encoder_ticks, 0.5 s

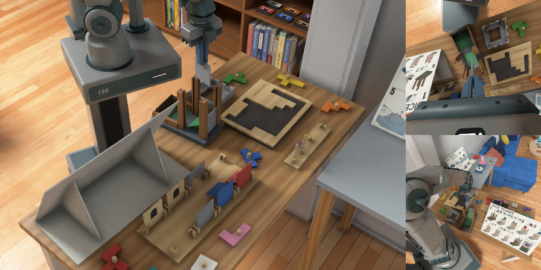R joints -64 4 -35 122 2 52 16, 388 188 277, 5 2 -100, -22 98 1, 4. Torso joints 542. Base. Camera 1383 -311 1079, -63 32 -71, 44 90 1
1321,2089,1651,3437,2069,2638,2225,4,542,0,0,2048

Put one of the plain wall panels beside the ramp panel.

1312,2081,1688,3461,2075,2613,2060,0,542,0,0,2048
